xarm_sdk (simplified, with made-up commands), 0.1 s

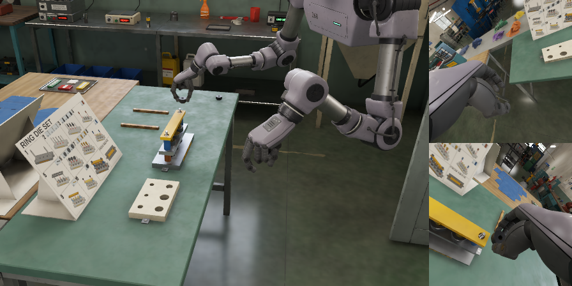R 421 -454 185, 0 -1 -100, 85 -53 1, 25, tips 15 27 124, 22 67 125, 5 67 125, -12 42 56, -28 39 51. L 439 311 314, 0 0 -100, -100 0 0, 36, tips 15 -21 124, 23 -72 125, 5 -72 126, -11 -40 66, -27 -37 59. Base. Camera 873 1113 869, -31 -82 -48, -94 35 2
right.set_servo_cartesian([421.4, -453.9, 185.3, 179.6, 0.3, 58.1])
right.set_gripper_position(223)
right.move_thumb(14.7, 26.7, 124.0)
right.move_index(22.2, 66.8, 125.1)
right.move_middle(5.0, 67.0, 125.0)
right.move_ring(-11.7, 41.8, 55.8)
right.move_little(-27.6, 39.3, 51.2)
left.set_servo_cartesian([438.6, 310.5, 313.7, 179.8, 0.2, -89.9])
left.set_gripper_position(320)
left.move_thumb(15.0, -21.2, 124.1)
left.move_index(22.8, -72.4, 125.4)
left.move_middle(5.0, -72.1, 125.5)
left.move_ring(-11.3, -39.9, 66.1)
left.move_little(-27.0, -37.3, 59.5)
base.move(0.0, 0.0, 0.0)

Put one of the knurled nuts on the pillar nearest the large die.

right.set_servo_cartesian([440.8, -433.9, 183.3, 179.6, 0.3, 60.1])
right.set_gripper_position(91)
right.move_thumb(18.1, 54.9, 113.5)
right.move_index(21.3, 51.2, 120.2)
right.move_middle(5.0, 52.0, 119.1)
right.move_ring(-11.5, 41.9, 55.7)
right.move_little(-27.3, 39.4, 51.1)
left.set_servo_cartesian([438.6, 310.6, 313.7, 179.8, 0.1, -89.9])
left.set_gripper_position(321)
left.move_thumb(15.1, -21.4, 124.5)
left.move_index(23.1, -71.7, 125.5)
left.move_middle(5.0, -71.9, 125.6)
left.move_ring(-11.3, -39.7, 66.0)
left.move_little(-27.1, -37.3, 59.3)
